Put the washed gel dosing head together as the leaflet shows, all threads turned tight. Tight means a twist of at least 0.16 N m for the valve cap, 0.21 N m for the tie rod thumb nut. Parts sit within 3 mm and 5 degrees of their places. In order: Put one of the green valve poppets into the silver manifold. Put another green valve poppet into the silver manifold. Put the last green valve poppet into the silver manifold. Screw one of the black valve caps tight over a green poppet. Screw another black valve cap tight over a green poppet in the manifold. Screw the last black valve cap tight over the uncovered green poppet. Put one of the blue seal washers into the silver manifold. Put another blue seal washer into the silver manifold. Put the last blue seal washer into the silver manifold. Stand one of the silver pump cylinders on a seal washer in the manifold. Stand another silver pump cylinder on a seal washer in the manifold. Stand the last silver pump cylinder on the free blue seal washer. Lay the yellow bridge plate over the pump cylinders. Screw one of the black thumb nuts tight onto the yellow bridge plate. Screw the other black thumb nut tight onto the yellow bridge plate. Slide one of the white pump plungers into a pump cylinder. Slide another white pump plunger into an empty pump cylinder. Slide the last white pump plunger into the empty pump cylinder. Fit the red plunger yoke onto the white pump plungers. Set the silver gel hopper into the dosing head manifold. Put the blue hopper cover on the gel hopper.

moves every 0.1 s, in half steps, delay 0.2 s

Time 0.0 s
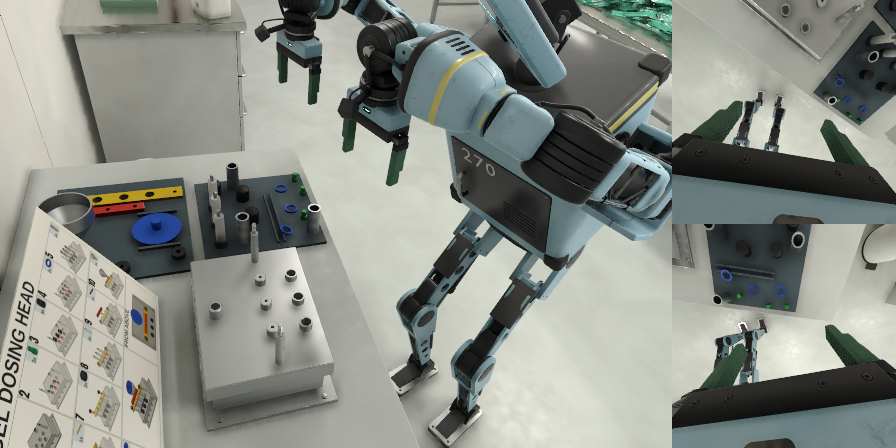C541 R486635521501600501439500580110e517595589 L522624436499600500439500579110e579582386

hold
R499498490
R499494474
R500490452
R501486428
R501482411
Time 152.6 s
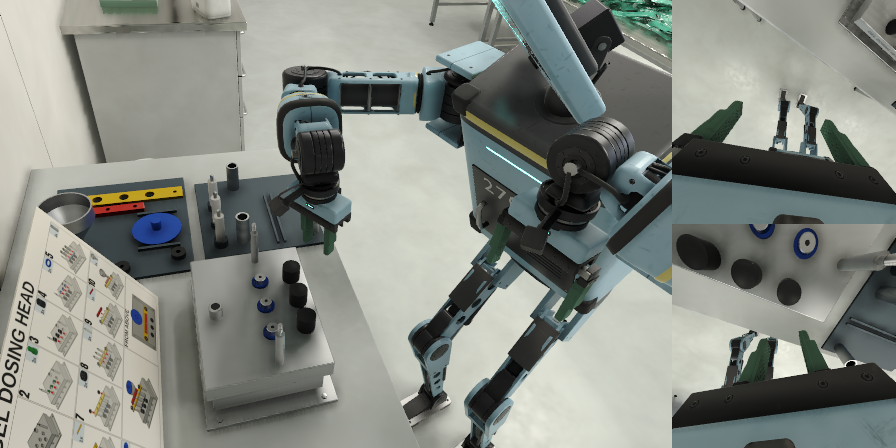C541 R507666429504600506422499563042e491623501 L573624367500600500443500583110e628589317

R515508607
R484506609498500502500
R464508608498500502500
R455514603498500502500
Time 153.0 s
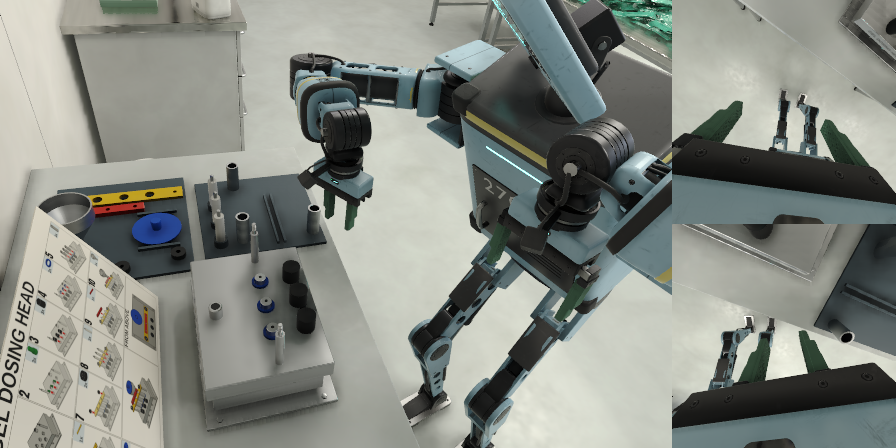C541 R511667453502600502422500563042e495623524 L573624368500600500444500583110e628589317

R453522601498500504500
R462534580
R473546555498500502500
R486544528
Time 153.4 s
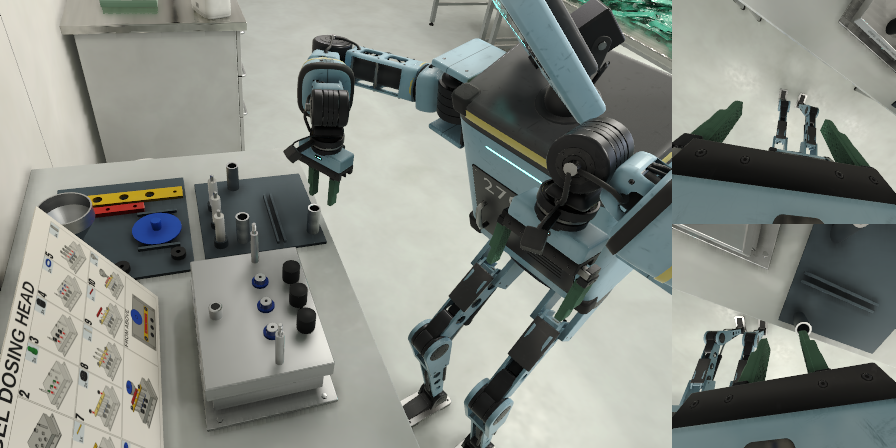C541 R502672471500600500422500563042e508622548 L573624368500600500444500583110e628589317

R495532511
R498520502
R500510500
R500504498
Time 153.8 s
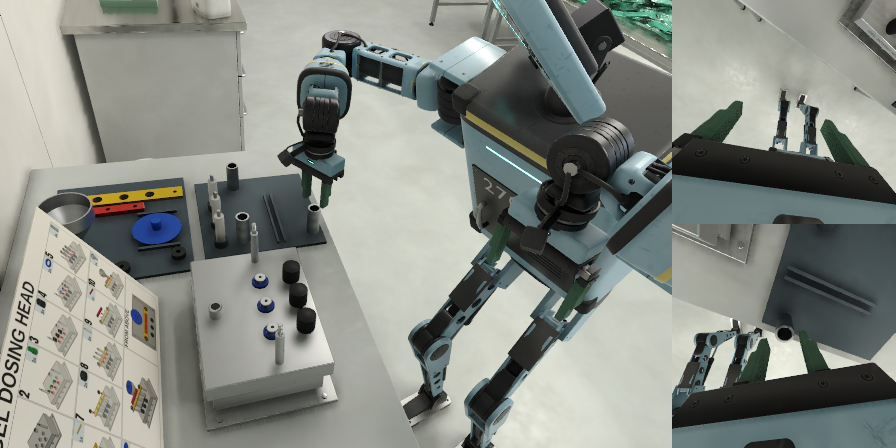C541 R501680475500600500422500563042e511623552 L573624367500600500443500582110e628589317

R500502498
hold
hold
R500512500
R500524500
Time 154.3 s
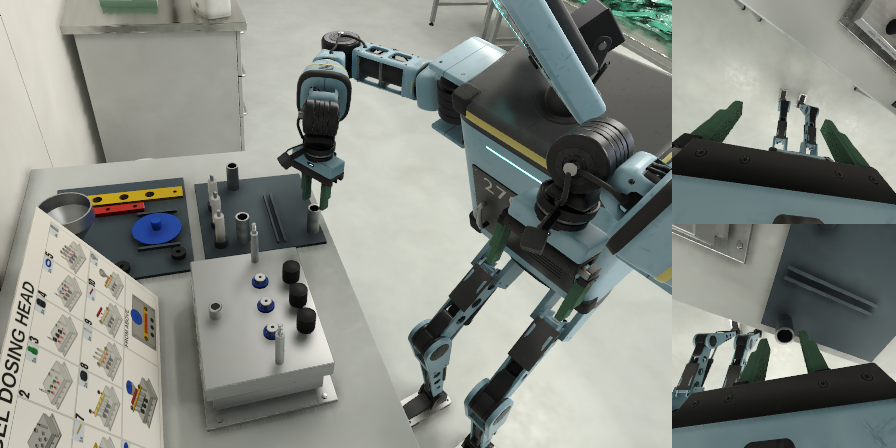C541 R501680475500600500422500563042e511623552 L573624367500600500443500583110e628589317

R500534500
R498534502
R500526500
R500516500
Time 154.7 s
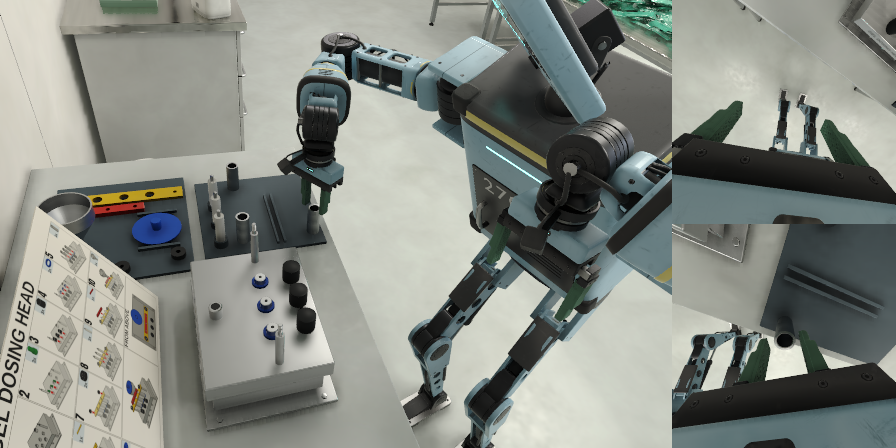C541 R501685475500600500422501563042e511624552 L573624368500600500444500583110e628589317

R500508500
hold
hold
R500500500500500500479
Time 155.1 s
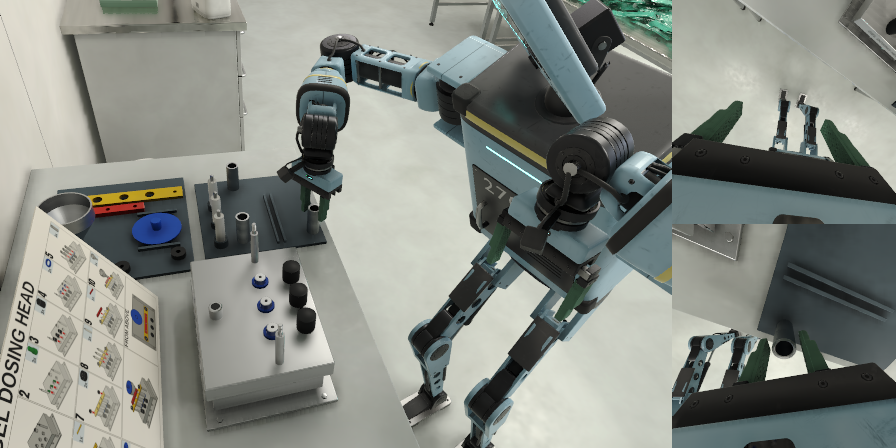C541 R501689475500600500422500563042e511625551 L573624368500600500444500583110e628589317

hold
hold
hold
hold
hold
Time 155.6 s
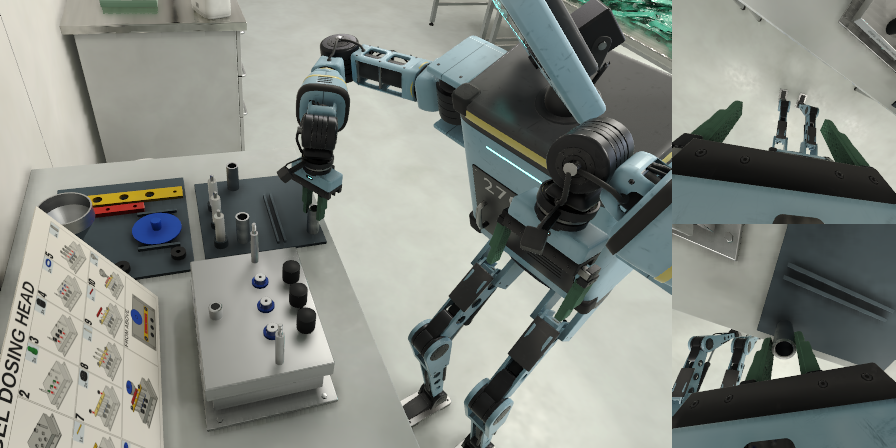C541 R500689475500600500422500563030e511625551 L573624368500600500444500583110e628589317

R500480498
R501454496
R498426482e486480484
R494408465
R489410442
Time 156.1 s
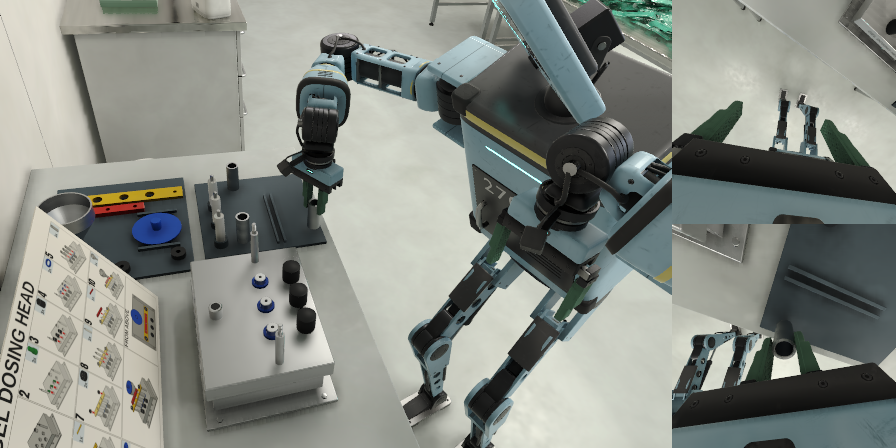C541 R500680473500600500422500563030e510623550 L573624368500600500444500583110e628589317

R488420424
R485438409
R483452399
R481466393
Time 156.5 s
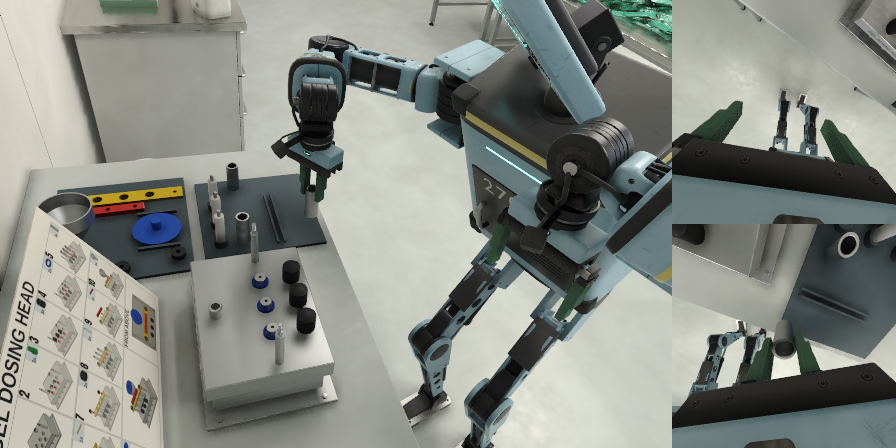C541 R497663458500600500422500563030e499621534 L573624368500600500443500583110e628589317

R482474391e468488391
R482480391e477486394
R482484389498500500500e485488393
R480488389
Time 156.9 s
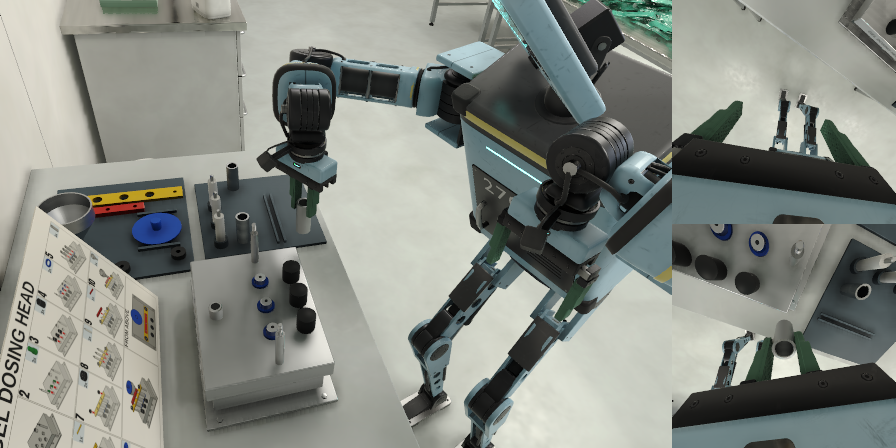C541 R493657435500600500422500563030e492619510 L573624368500600500443500582110e628589317

R480490391
R480492389
R480496389
R480504389
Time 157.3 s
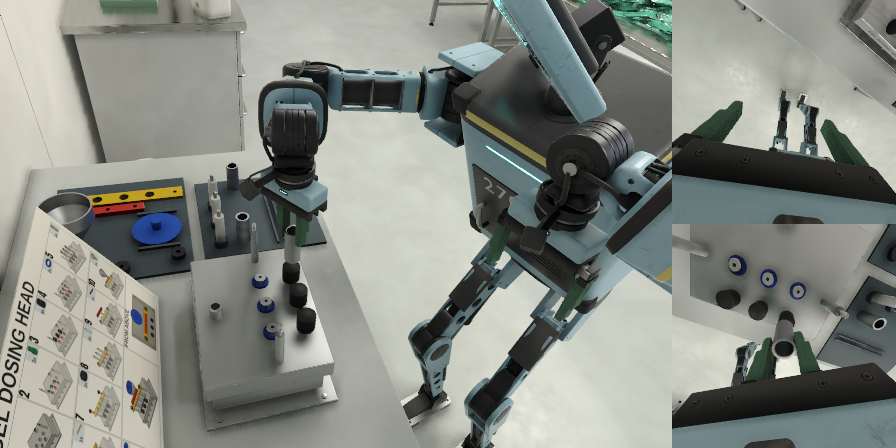C541 R489654411500600500422500563030e492617486 L573624367500600500444500583110e628589317

R479514395
R483528415
R488538440
R492536471
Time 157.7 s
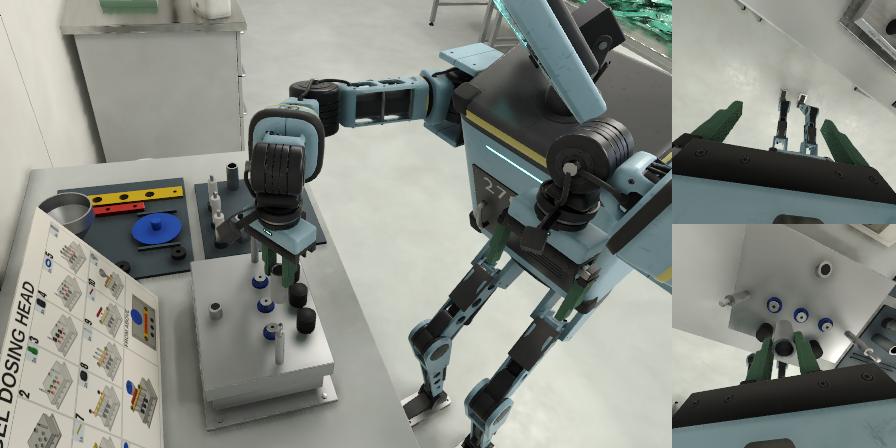C541 R486657389500600500422500563030e498616464 L573624367500600500443500583110e628589317

R495528491
R496518501
R498510502
hold
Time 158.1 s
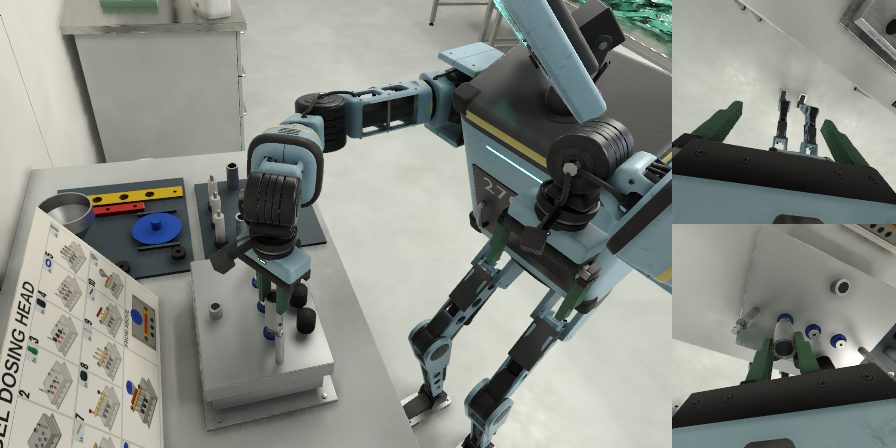C541 R485663385500600500422500563030e500619460 L573624368500600500444500583110e628589317

hold
hold
R500502500
R498502500
R496504499e500496502
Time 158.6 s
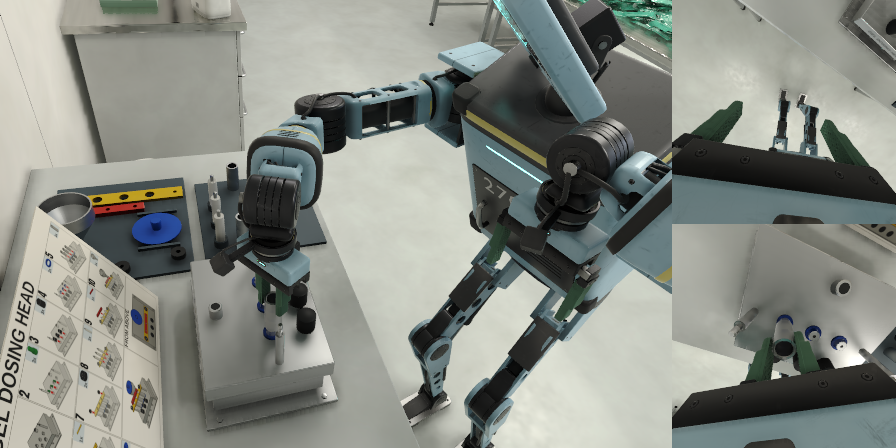C541 R484664385500600500422500563030e500619460 L573624367500600500443500583110e628589317

R498508500e498496498
R498510500
R500508500
R500508500
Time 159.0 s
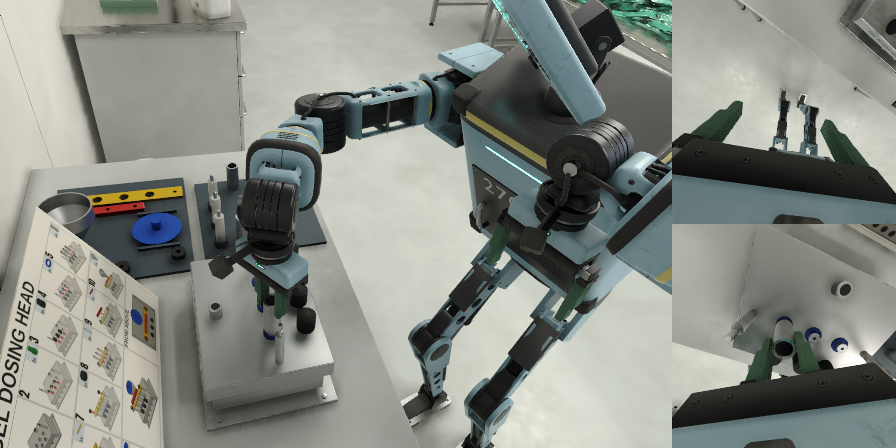C541 R484666385500600500422500563030e500619460 L573624367500600500443500583110e628589317

R500510500
R500510502
R500510502
R500508500
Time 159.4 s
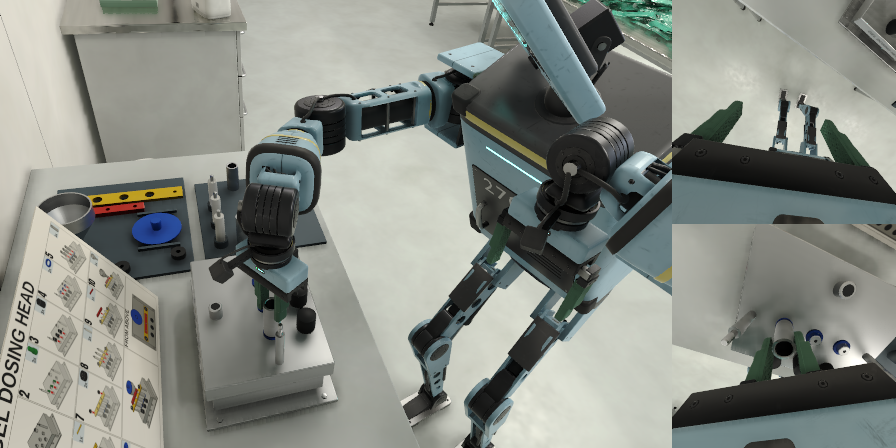C541 R484668385500600500422500563030e500620461 L573624367500600500443500583110e628589317

hold
hold
R498500500
hold
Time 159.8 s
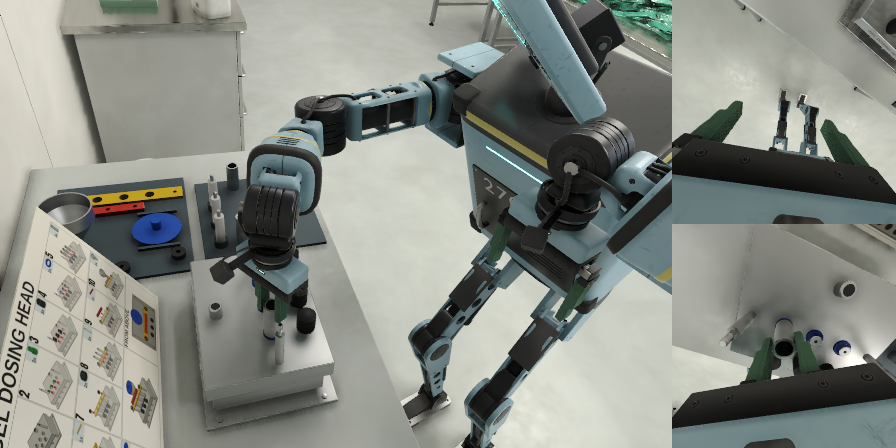C541 R484668385499600500422500563030e500620461 L573624368500600500444500583110e628589317

hold
R500500500
hold
hold
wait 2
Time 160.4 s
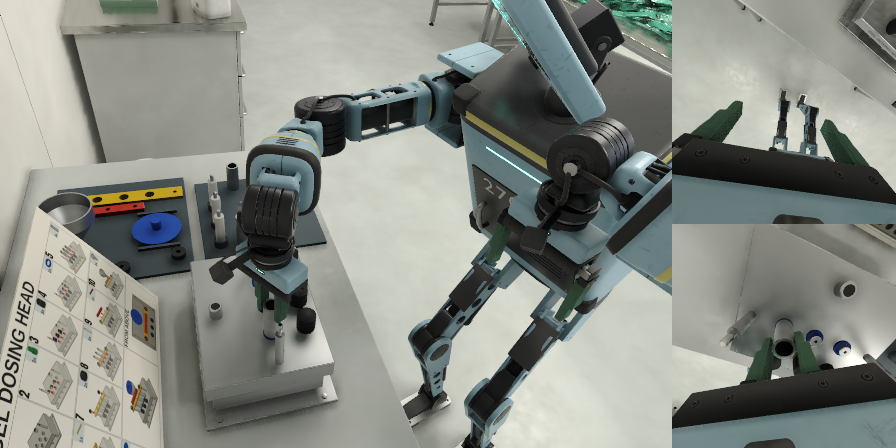C541 R484668385500600500422500563030e500621461 L573624367500600500443500583110e628589317

R500498500500500500510
R500500500
hold
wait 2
R500490500
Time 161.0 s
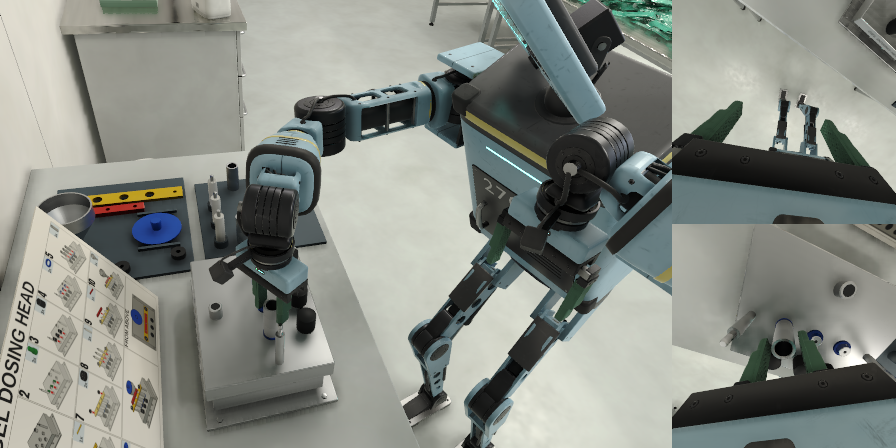C541 R484668385500600500422500563040e500621461 L573624368500600500444500583110e628589317

R500476500
R499450510
R495426522
R486422547
R478440574
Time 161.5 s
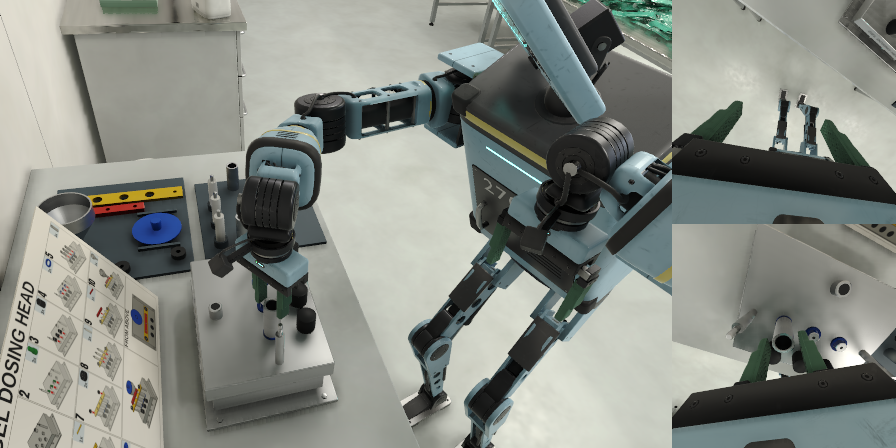C541 R484660386499600500422500563040e499616462 L573624367500600500443500583110e628589317

R472466593e469486585
R471482601
R471498603
R471508603
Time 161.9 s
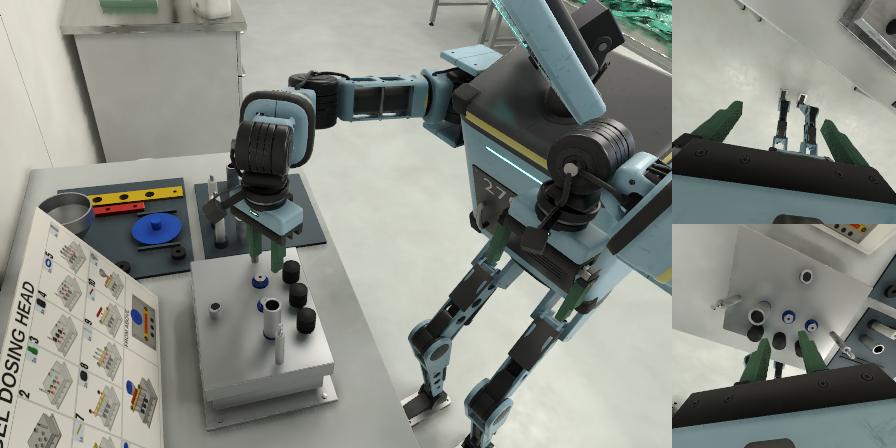C541 R479649402499600500422500563040e493613479 L573624368500600500444500583110e628589317

R471514603
R471516601e498510596
R471520601e504508595
R471520603e509510590
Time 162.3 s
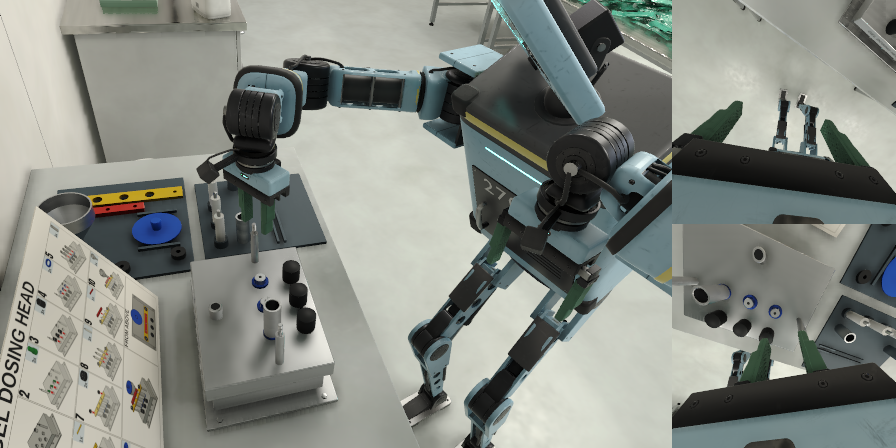C541 R473651425500600499422500563040e491616500 L573624367500600500443500583110e628589317

R471520603e515510591
R469520603
R471520601
R471518601
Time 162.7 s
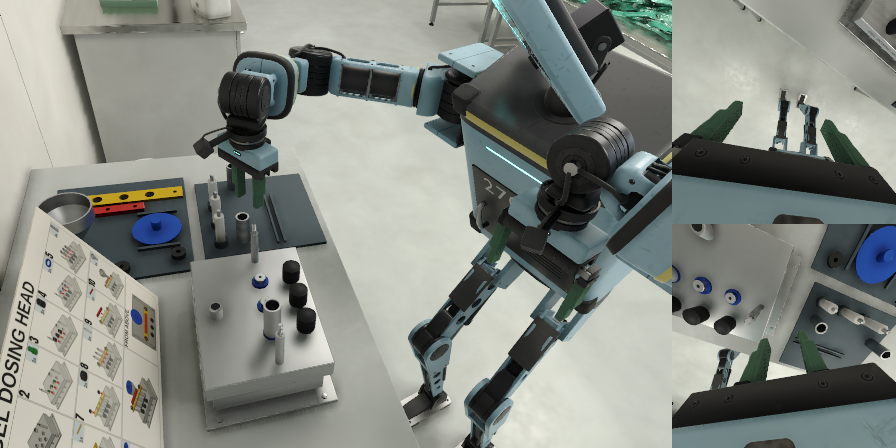C541 R466655447500600500422500563040e494618520 L573624368500600500444500583110e628589317

R471520601
R469518601500500502503
R471520603
R471520603
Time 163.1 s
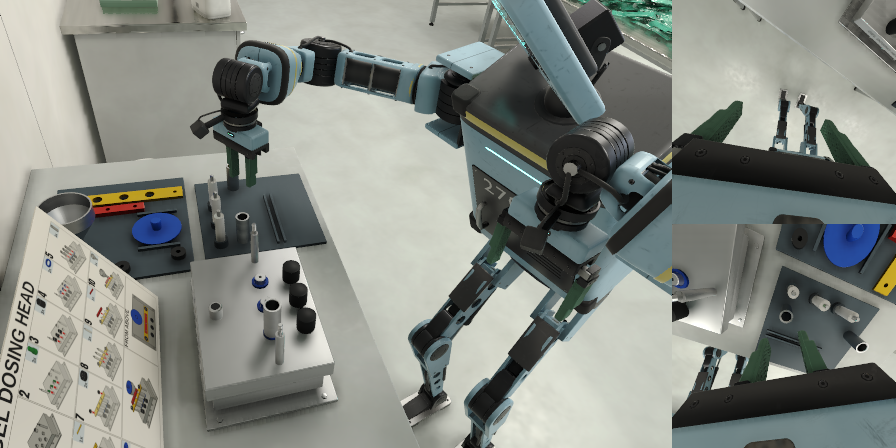C541 R459660471500600499422501563043e500620536 L573624367500600500443500583110e628589317

R471524601502500500500
R469528599
R471534597
R472540595
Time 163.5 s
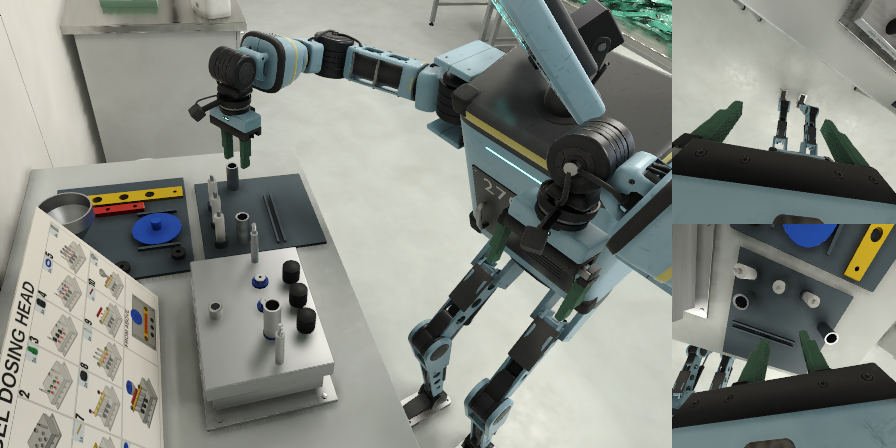C541 R454664491500600500422500563043e507620548 L573624368500600500444500583110e628589317

R478544578
R485546553
R490542529
R496530512
